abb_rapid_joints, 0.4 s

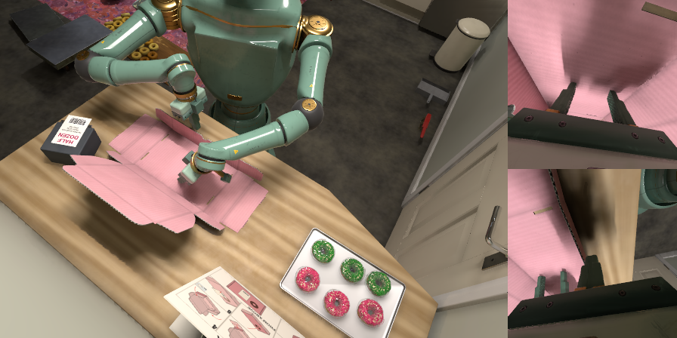R joints 89 35 -74 131 118 -114 65, 403 -79 71, 9 18 -98, -91 42 0, 0. L joints 98 8 -95 66 135 -79 -39, 553 -66 18, -19 -45 -87, 92 -39 0, 58. Torso joints 213. Base. Camera 1021 162 873, -53 -2 -85, -18 98 8
T_ROB_R: MoveAbsJ [89.3,35.3,-73.6,130.6,117.8,-114.1,64.5], vmax, fine, tool0;
T_ROB_R: g_MoveTo 0.0;
T_ROB_L: MoveAbsJ [98.5,7.7,-94.7,65.7,135.0,-79.1,-38.8], vmax, fine, tool0;
T_ROB_L: g_MoveTo 58.5;
Set_torso [212.8];
Set_base [0.0,0.0,0.0];

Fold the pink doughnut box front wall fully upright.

T_ROB_R: MoveAbsJ [95.9,38.6,-71.8,136.4,126.0,-114.1,69.2], vmax, fine, tool0;
T_ROB_L: MoveAbsJ [99.3,8.0,-94.7,66.9,135.2,-79.8,-37.7], vmax, fine, tool0;
T_ROB_L: g_MoveTo 59.7;
Set_base [0.1,-0.1,0.0];
